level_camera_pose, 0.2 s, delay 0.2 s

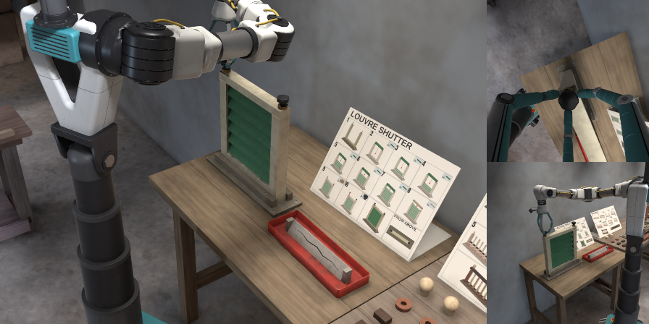R -51 823 1774, -1 100 0, 95 1 -30, 34, tips 0 -24 198, 21 13 199, -19 12 199. Base. Camera 1206, 0 56 83, 100 0 0
R487706694499600500595501470034t500500500i500500500m500500500 B500500500

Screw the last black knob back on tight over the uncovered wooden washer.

R487706694499600499574501568040t500498500i502501500m496502500
